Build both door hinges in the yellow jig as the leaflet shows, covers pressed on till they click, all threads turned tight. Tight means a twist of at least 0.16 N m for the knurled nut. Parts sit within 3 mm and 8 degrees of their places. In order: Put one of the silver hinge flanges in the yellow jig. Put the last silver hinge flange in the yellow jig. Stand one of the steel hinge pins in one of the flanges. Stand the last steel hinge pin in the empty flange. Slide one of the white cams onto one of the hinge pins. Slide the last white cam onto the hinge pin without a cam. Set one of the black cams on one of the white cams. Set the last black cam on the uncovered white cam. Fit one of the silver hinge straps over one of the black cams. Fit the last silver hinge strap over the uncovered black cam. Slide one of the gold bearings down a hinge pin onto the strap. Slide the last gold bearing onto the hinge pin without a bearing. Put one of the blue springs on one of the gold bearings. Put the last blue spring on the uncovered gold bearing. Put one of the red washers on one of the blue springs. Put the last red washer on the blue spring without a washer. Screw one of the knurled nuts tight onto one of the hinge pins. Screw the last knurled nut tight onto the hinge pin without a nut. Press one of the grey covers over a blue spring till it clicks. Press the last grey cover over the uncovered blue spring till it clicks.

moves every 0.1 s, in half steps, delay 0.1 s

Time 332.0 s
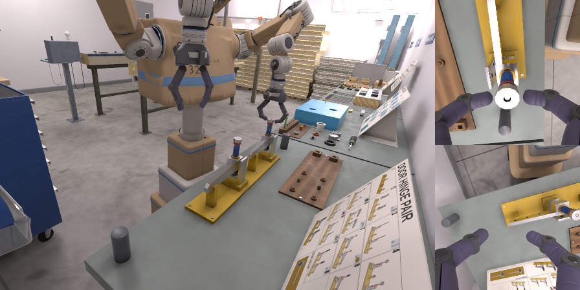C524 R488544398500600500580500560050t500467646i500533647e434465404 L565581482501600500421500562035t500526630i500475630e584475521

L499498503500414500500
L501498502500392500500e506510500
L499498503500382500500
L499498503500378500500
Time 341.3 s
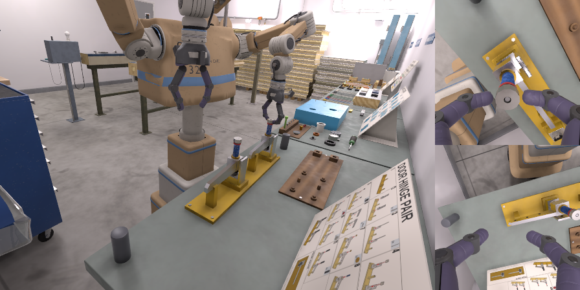C524 R488544398500600500580500560050t500467646i500533647e434465404 L565581482500600500549500413034t500526629i500475630e590484522

L499498503502380499500
L499498503502376499500
L499498503500378500500e504512499
L499498503500380500500
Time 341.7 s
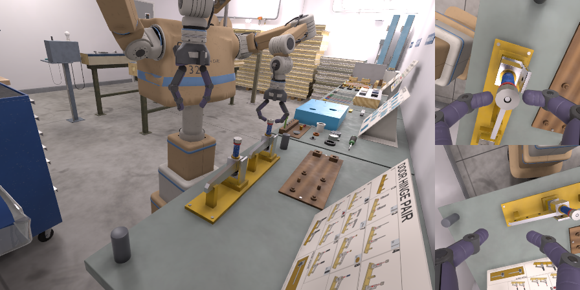C524 R488544398500600500580500560050t500467646i500533647e434465404 L565581482500600500598501482034t500526629i500475630e591487522

L499498503500378500500
L499498503502380499500
L501498502502380499500e501508497
L501498502499380498500e495492497
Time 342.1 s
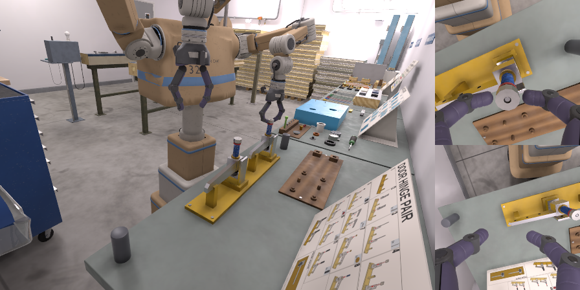C524 R488544399500600500580500560050t500467646i500533647e434465404 L565581482499600500577500564034t500526629i500475630e593490523

L499498503499378498500
L499496503500378500500e503504501
L499498503500388500500
L501498502500410500500
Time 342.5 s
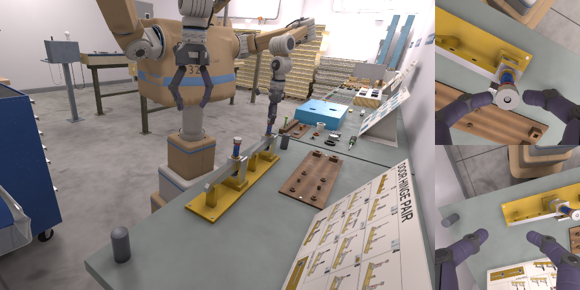C524 R488544399500600500580500560050t500467646i500533647e434465404 L565581482500600500500500600034t500526629i500475630e592490523

L499498504500442500500
L499498504500474500500
L499498503
hold
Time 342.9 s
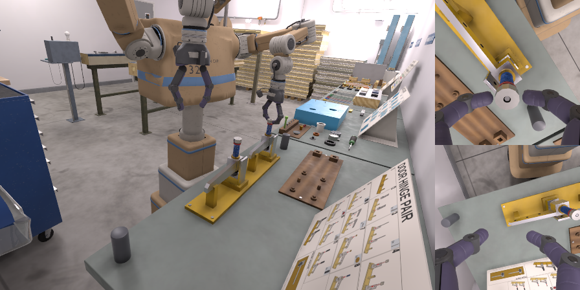C524 R488544399500600500580500560050t500467646i500533647e434465404 L565581482500600500465500594034t500526629i500475630e593491523

L499498503500500500500
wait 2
Lt500494500i500511500
hold
Li500505500
L499496503500506500500t500500499i500503498
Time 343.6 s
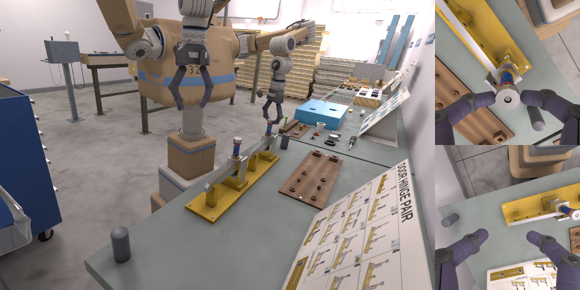C524 R488544399500600500580500560050t500467646i500533647e434465404 L565581482500600500465500594024t500522630i500481631e593491523

L499498503500528500500t500494497i500511494
L499498503500554500500t500489494i500519488e495490497
L499498503500584500500t500487493i500521487
L499496504500608500500t500486493i500521488
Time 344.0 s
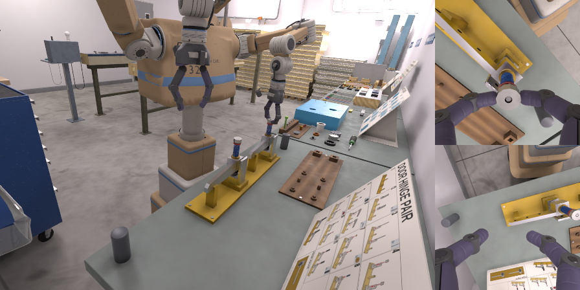C524 R488544398500600500580500560050t500467646i500533647e434465404 L565581482500600500484499599022t500521629i500482630e592490522

L499496503498620501500
L499496503498620501500e494484500
L499496504498620501500
L499496504500620500500
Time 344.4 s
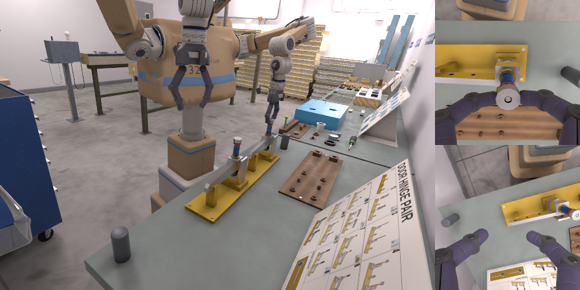C524 R488544399500600500580500560050t500467646i500533647e434465404 L565581482500600500570500571022t500520629i500482630e591487522

L499496503500620500500
L499496503500622500500e493486498
L499496504500620500500
L499496504500622500500
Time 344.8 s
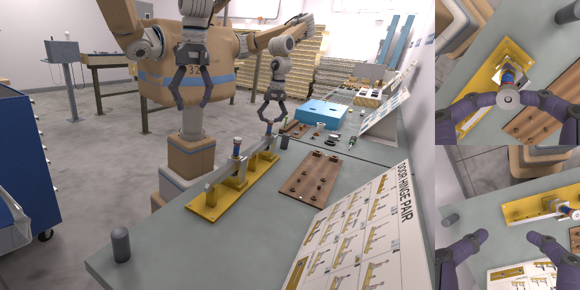C524 R488544398500600500580500560050t500467646i500533647e434465404 L565581482500600500600500504022t500520629i500482630e590485522

L499498503501620502500e493486498
L499498503501622502500
L499496503500622500500
L499496504500622500500
